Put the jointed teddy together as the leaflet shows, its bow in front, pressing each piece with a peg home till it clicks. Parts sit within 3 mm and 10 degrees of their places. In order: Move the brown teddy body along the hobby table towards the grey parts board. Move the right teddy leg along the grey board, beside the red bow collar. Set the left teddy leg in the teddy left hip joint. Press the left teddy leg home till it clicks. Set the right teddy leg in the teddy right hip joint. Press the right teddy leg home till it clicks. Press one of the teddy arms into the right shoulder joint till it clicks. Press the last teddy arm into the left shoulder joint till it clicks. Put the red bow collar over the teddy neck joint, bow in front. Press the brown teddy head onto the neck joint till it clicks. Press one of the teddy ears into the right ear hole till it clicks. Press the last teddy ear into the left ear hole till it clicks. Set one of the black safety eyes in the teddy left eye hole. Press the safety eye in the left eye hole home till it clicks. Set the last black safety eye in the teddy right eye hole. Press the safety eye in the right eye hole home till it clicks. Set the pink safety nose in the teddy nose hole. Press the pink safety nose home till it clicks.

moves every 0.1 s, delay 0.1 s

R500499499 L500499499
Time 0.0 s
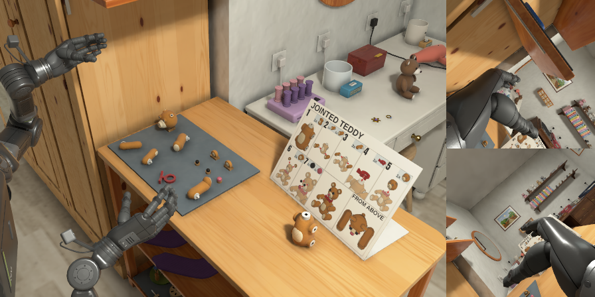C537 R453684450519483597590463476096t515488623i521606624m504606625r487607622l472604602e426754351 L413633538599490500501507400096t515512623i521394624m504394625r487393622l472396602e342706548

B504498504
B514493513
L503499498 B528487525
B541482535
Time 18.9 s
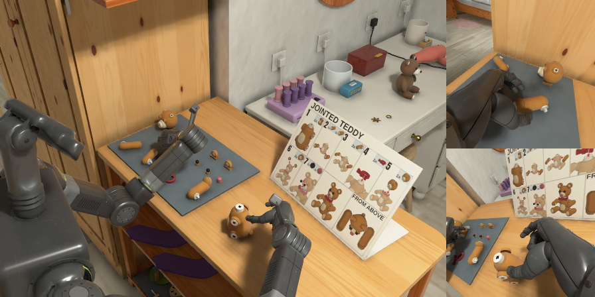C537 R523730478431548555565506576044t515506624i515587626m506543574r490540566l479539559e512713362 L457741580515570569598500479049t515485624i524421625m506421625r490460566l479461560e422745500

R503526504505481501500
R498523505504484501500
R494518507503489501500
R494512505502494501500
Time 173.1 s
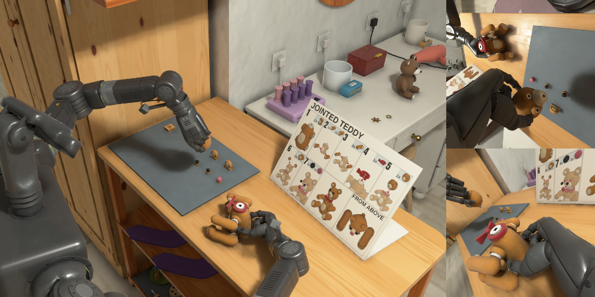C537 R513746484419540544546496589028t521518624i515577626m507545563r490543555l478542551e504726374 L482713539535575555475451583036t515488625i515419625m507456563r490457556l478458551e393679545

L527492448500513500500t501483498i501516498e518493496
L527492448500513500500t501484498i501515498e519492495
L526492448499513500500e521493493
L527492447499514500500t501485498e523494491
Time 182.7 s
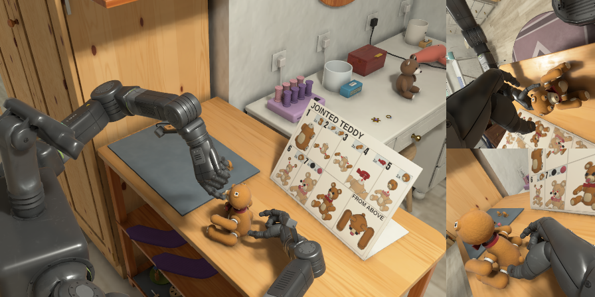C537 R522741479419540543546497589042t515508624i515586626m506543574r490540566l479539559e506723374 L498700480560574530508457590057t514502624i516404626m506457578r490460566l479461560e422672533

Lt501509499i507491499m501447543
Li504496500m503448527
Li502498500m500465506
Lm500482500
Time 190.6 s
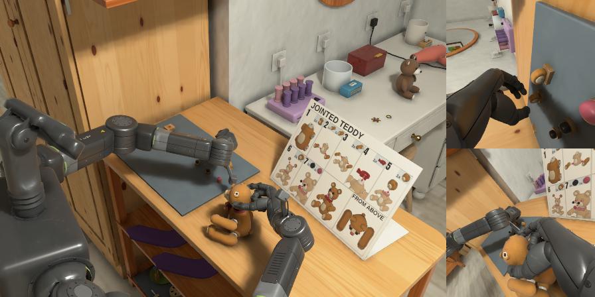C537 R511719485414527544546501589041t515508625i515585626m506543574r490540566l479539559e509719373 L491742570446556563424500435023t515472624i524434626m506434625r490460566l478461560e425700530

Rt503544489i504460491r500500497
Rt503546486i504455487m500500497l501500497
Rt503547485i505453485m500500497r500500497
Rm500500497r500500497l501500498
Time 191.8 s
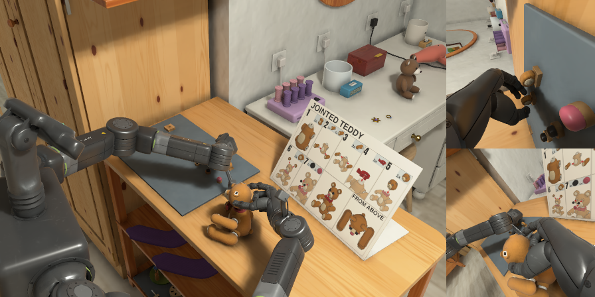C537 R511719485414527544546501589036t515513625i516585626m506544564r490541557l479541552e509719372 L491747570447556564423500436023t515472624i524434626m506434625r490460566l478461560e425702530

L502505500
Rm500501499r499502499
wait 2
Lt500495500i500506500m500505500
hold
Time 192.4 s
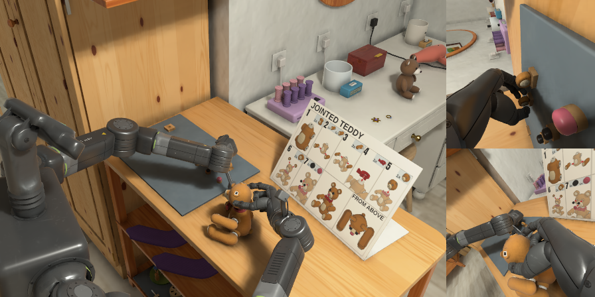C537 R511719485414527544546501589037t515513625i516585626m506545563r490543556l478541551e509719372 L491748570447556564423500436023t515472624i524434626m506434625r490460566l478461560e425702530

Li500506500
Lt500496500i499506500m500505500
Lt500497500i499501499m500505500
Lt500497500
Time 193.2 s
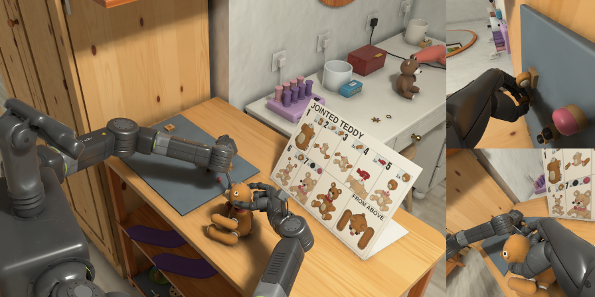C537 R511719485414527544546501589037t515513625i516585626m506545563r490543556l478541551e509719372 L491748570447556564423500436008t515464624i524442626m506442625r490460565l479461559e425702530

L502495500499501500500t505465481i496521491m499518490r500500497l501500497
Rt505546485 L502483499498503500500t504472487i497517493m499515493r500500497l501500497
L504472493496507500500t503478491i497514495m498512495r500500497l500500498
L507466483493511500500t503480492i497512496m498511495r500500497l500500498
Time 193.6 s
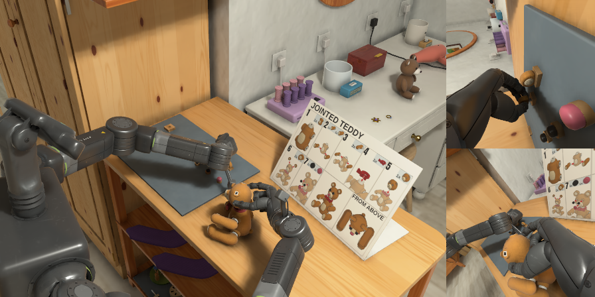C537 R511719485414527544546501589037t515513625i516585626m506545563r490543556l478541551e509719372 L491743570449557564421499438006t515463623i524443625m508442625r490460562l479461555e423699532

L510467473491515499500t502482493i498511496m498510495r500500497l500500498
L513469466489517499500t502483493i498511496m499509495l500499498e479481515
L514473462489517499500r500499497l500499498e482483512
L516475460489517499500t503481493e486486509
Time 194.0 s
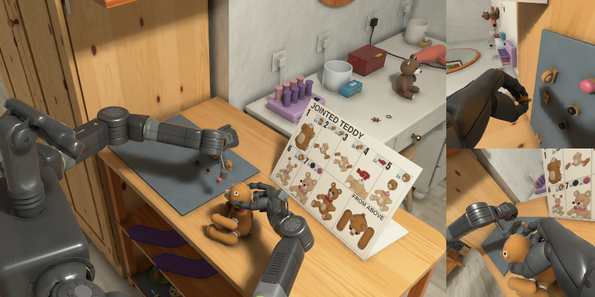C537 R511719485414527544546501589037t515513625i516585626m506545563r490543556l478541551e509719372 L495731559463566566410493456007t515464624i523443626m506443625r490460558l479460553e419692536

L516478460489517499500t503478491i498512495m499510495l500499499e489489507
L517479461489517499500t503475489i498514494m499512494r499499499l500499499
L517478460488517499500
L517479460489517499500t503477490i498512495m499511495r499499499l500499499
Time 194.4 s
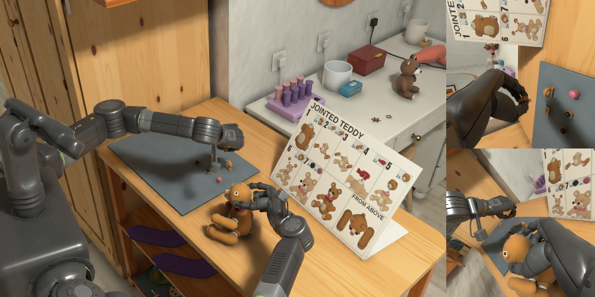C537 R511719485414527544546501589037t515513625i516585626m506545563r490543556l478541551e509719373 L502721542480576562402490480006t515464623i524443625m506443624r490459557l478459551e419688536

L517479460489517499500t503482493i498509496m499508496r500498499
L517479459489518499500
L517479459488518499500
L517479460488517499500t503481493i498510497m500509496e498492501
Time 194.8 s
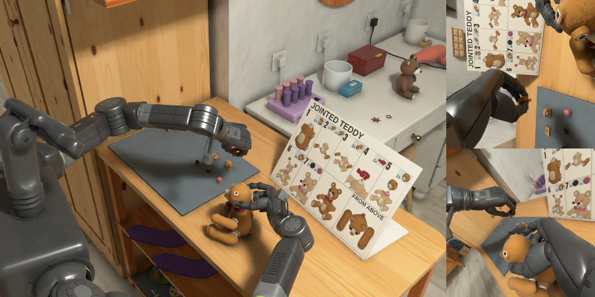C537 R511719485414527544546501589037t515513625i516585626m506545563r490543556l478541551e509719373 L508713526495585553401491506007t515464623i524443625m506442625r490457556l478458551e422686534

L516481460489517499500t503479492i497512496m500510495e500492500
L516482459489517499500t503478491
L513489458489517499500t503480492
Rt506546484 L509495459489516499500t503481493i498511496m499509496
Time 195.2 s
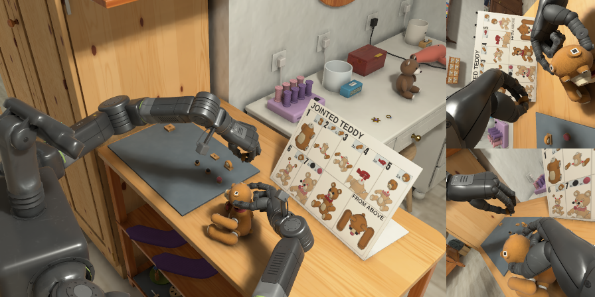C537 R511719485414527544546501589037t515513625i516585626m506545563r490543556l478541551e509719373 L514705509507592539405495530007t515464623i523443626m506443625r490457556l478458551e427684531

L504505465491513499500t503480492
L500513475494509499500t503481493
L498513486497505500500
L499509494
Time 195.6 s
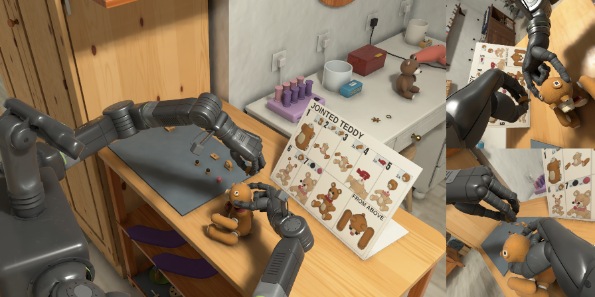C537 R511719485414527544546501589036t516514625i516586626m506545563r490543556l478541551e509719373 L515707496514595527411500546007t515464624i523442626m505443625r490457556l478458551e428688530

L501503499499501500500
hold
hold
L500501499499501499500t502482493i499510496m500508496
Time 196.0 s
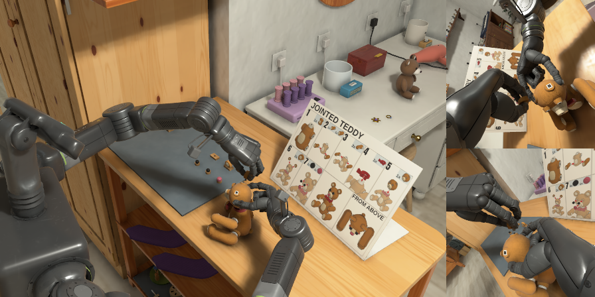C537 R511719485414527544546501589036t517514624i516586625m506545563r490543556l478541551e509719373 L514708495515595526412501547007t515464624i523443626m505443625r490457556l478458551e428688530

L499501499497502498500
L499503499
L500504499499501499500
L501504498
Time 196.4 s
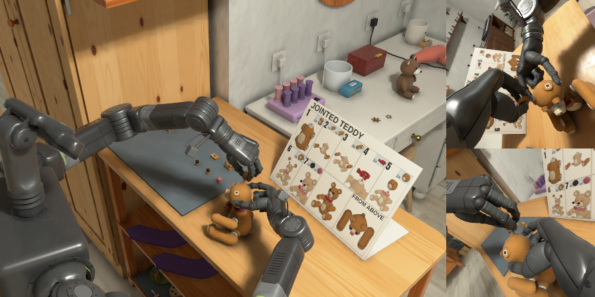C537 R511719485414527544546501589036t517514624i516586625m506545563r490543556l478541551e509719373 L513708495517596523413504549007t515464624i524443625m506443625r490457556l478458551e426690531

L502504498t503481493
L502504498
L501504497
L501505497
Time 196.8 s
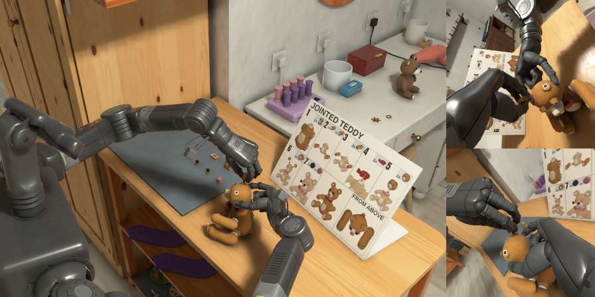C537 R511719485414527544546501589036t517514625i516586625m506545563r490543556l478541551e509719373 L513709494518596523413504549007t515464624i524443625m506443625r490457556l478458551e426690531

L501505498
Rt504544485i504450485
L501503499t503479492i497511496m500509496
Lt503476490i497513495m500511495
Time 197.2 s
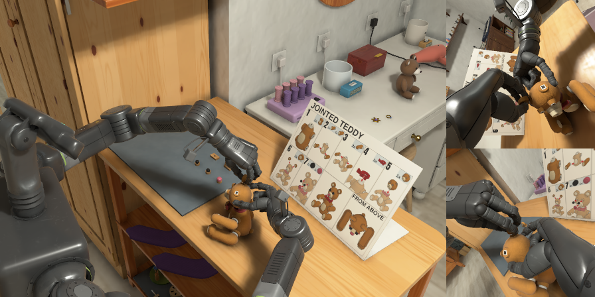C537 R511720485414527544546501589036t517514625i517586626m506545563r490543556l478541551e509719372 L513710493518596523413504549007t515464624i524443625m506443625r490457556l478458551e426691531

Lt504473488i497514494m500512494
Lt504472488i497515494
Lt506463480i496520491m499517491
Lt506461477i496521490m498518489
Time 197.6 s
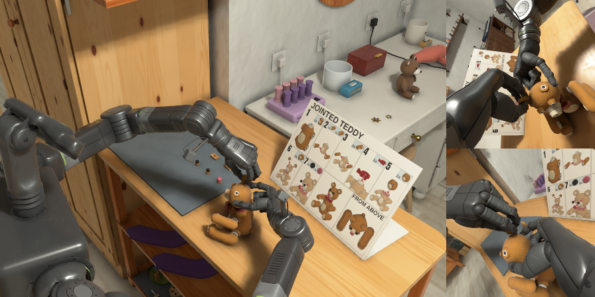C537 R511720485414527544546501589036t516514625i519586626m506545563r490543556l478541551e509719373 L513710493518596523413504549006t515464624i523443625m507443624r490457556l478458551e426691531

Lt506460477i497523490m500520489
Li497524489
Rt506544485i502450484
hold
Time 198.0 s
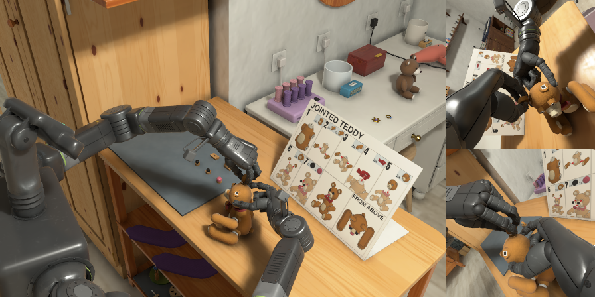C537 R511720485414527544546501589036t516515624i519586626m506545563r490543556l478541551e509719373 L513710493518596523413504549005t515464623i523443626m505444624r490457556l478458551e426691531

hold
hold
Ri507452485
L502503499
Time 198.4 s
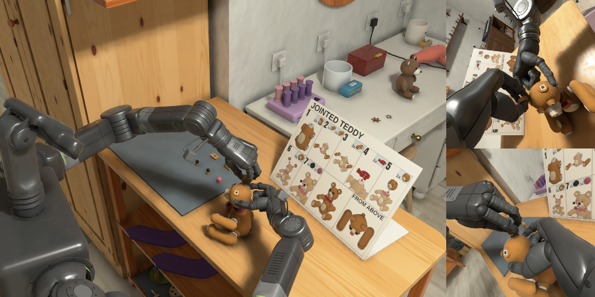C537 R511719485414527544546500589036t517514625i513586625m506545563r490543556l478541551e509719373 L513710493518596523413504549006t515464623i523443626m504443625r490457556l478458551e425691531

R503502501 L502504498
R503501502 L501506497
R503500503 L500508497
R504500504 L500510496
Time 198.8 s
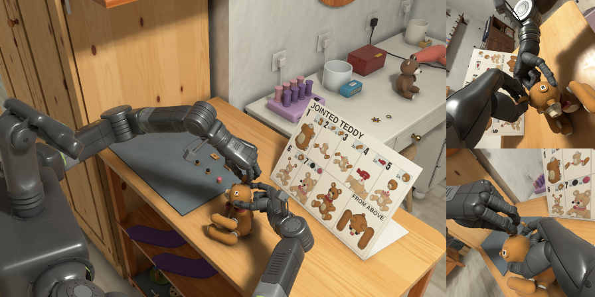C537 R511720485414527544546501589037t518513625i518584625m506545563r490543556l478541551e509719373 L513710493518596523413504549005t514464623i523443626m504444625r490457556l478458551e425691531

R504500504 L500512495
R505500505t505548484i502454486 L500513494
R505500505 L499515494
R505500505t505550483i503457487 L499516493
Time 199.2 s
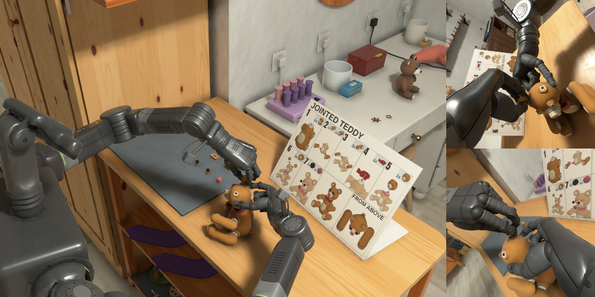C537 R512720486414527543545501589038t517510625i516581625m506545563r490543556l478541551e509719374 L513710492519595524413505548005t513464623i523444626m504443625r490457556l478458551e425692531

hold
R503503500i507460488 L502502501500500501500
L503502502500501502500
hold
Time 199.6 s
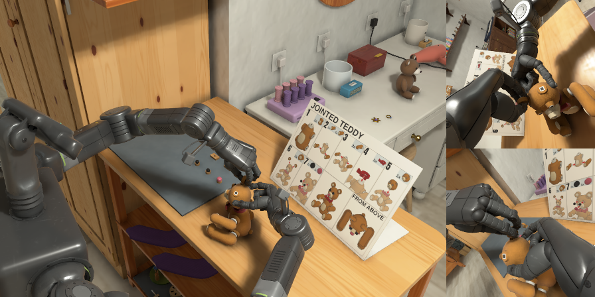C537 R512719486414527544546500589039t517509624i516581625m506545563r490543556l478541551e508719374 L513710492519595524412505548006t514464623i523444626m504443625r490457556l478458551e425692531

hold
L501503499500500500500
hold
R502500500 L502504500500500501500
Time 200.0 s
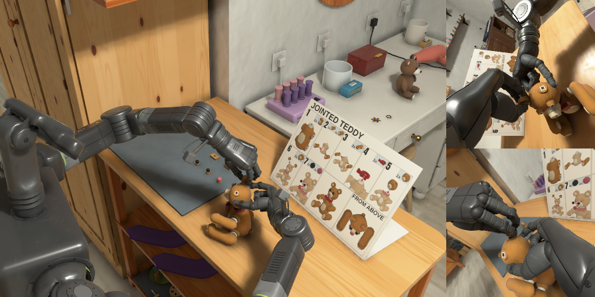C537 R512720486414527544546501589038t518510624i518581625m506545563r490543556l478541551e509719374 L513710493519595524413505548005t514464624i523444626m504444625r490457556l478458551e425692532

L502504501
L502503501
R502500500t504550483i502457486 L502503501500501501500
hold
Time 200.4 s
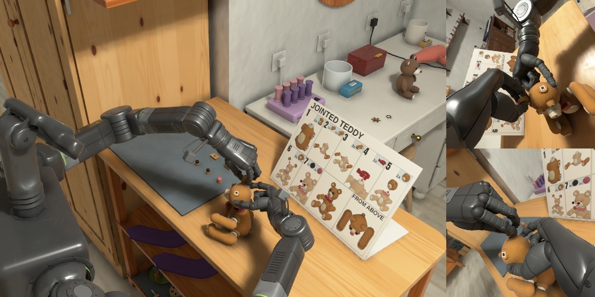C537 R512720486414527544546501589038t518510624i518582626m506545563r490543556l478541551e509719374 L513710493518596523413505548005t515464624i523443626m504444625r490457556l478458551e425691531

hold
Rt504547484i497454485
hold
L502501499500500500500
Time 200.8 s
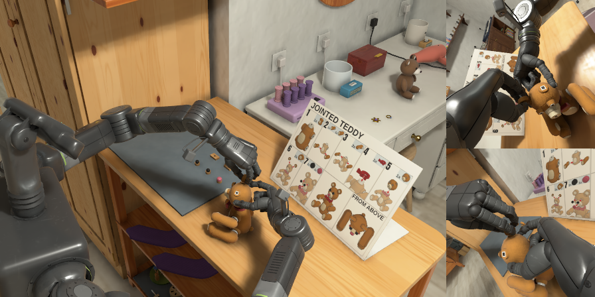C537 R512720486414527544546502589037t517513624i522584626m506545563r490543556l478541551e509719373 L513709493518596523413505549005t515464624i523443626m504444625r490457556l478458551e426691531

Rt507547484i499453485 Lt505459476m500519489
hold
hold
Rt508548484i505455486
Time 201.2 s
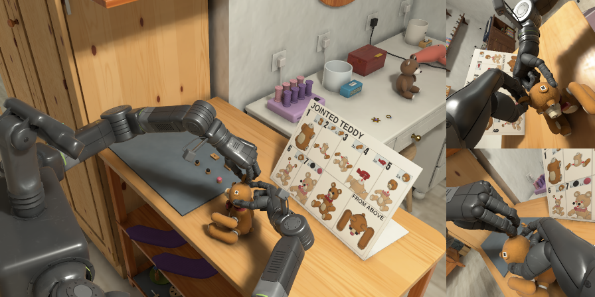C537 R511719486414527544546500589037t517512624i514583625m506545563r490543556l478541551e509719373 L513709493518595523413505549006t515464624i523443626m507443625r490457556l478458551e425691531

hold
L502501499500500500500
R504504500t505548484i506455487
hold
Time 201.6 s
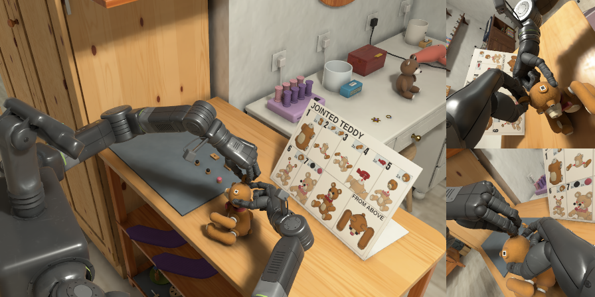C537 R511719486414527544545500589037t519512624i514583625m506545563r490543556l478541551e509719373 L513709493518596523413505548006t515464624i523443626m507443625r490457556l478458551e425691531

hold
hold
Rt504547484i501454485
L502501499
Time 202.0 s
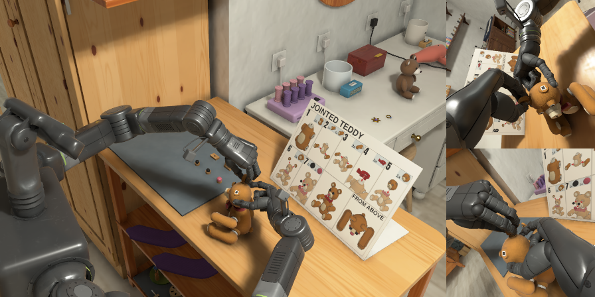C537 R512719485414527544546501589037t518512624i519584626m506545563r490543556l478541551e509719373 L513709493518595523413505548005t515464624i523443626m507444625r490457556l478458551e425691531

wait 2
L502502500
Lt503468485i497518492m498515492
Lt501488496i499506498m499505498
Rt506547484 Lt499500500i499499500m499500500
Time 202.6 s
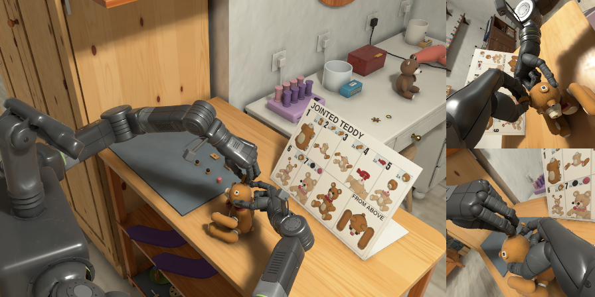C537 R512720486414527544546501589037t517512624i521584626m506545563r490543556l478541551e509719373 L513709493519595524413505548006t517465624i526443626m509444625r490457556l478458551e426691531

Lt499501500i498498500m499498500
Lt499501500i499498500m500498500
Lt500502500i500498500m500498500
Rt507547484i499453485 Lt500505500i500494500m500495500r500501501l500501501
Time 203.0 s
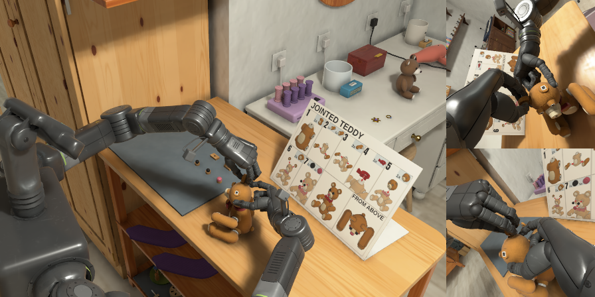C537 R512719486414527544546501589037t517512624i521584626m506545563r490543556l478541551e509719373 L513709493518595523413505549011t515467624i524440626m508441625r490457556l478458551e426691531

Lt499508500i500491499m499493500r500501502
Lt500505500i500494499r500502506l501502505
Lt500502500r500501504l501501504
L502499499i500501500r500502507l501501506
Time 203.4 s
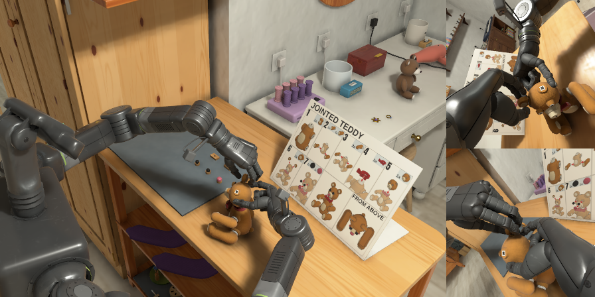C537 R512719486414527544546501589037t519512624i519584626m506545563r490543556l478541551e509719373 L513709493518596523413505549025t515473624i524433625m507434625r490459560l478460555e425691531

L500490497500500501500r500501505
L497481495500499501500l500501504
L495479505500492501500r500500502l500500502
L494485518500485501500l500500501
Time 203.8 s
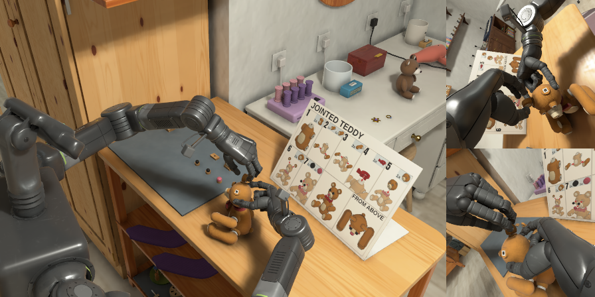C537 R512719485414527544546501589037t519512624i519584626m506545563r490543556l478541551e509719373 L511703493517596524411504545024t515473624i524434625m507434625r490460565l478461559e426687531

L495500532500480501500
L498514539500479501500
L500524542500479501500
L501525542500479501500
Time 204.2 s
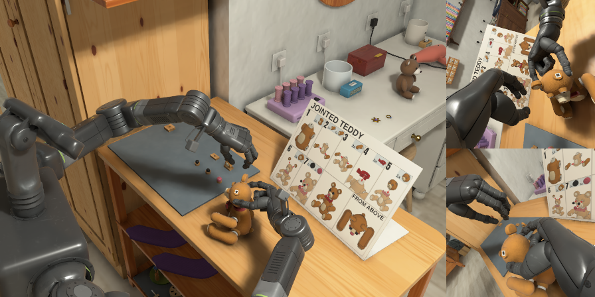C537 R512720486414527544546501589037t519512624i519584626m506545563r490543556l478541551e509719373 L509706507508596527402503519024t515473624i524434625m507434625r490460566l478461559e422688534

L500525542500479501500
L500525541500480501500
L501526542500480501500e481506510
L501526542500479501500
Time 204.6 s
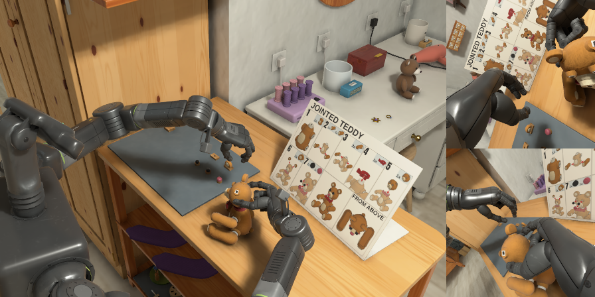C537 R512719486414527544546501589037t519512624i519584626m506545563r490543556l478541551e509719373 L508716524499596528401502490024t515473624i524434625m507434625r490460566l478461559e418692536

L501525542500479501500
L501526540500479501500
L500528541500479501500
L499529540501479501500
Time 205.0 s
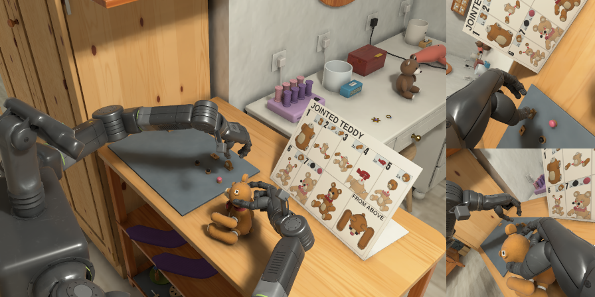C537 R512719486414527544546501589037t519512624i519584626m506545563r490543556l478541551e509719373 L507726541490596525408500461024t515473624i524434625m507434625r490460566l478461559e418695536

L498531536501480501500
L497533530500481501500
L496532522500485501500
L497527513501490500500
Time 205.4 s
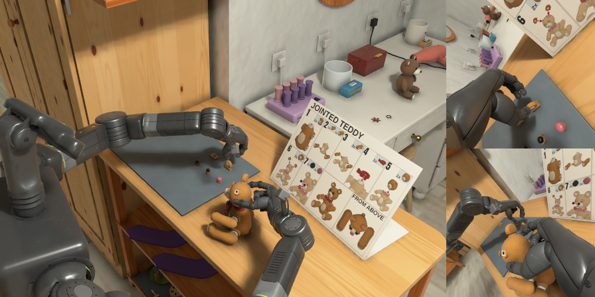C537 R512719486414527544546501589037t519512624i519584626m506545563r490543556l478541551e509719373 L504738553482596521421499439024t515473624i524434625m507434625r490460566l478461559e419700534

L499517506501495500500
hold
hold
hold
L501507501e486500507
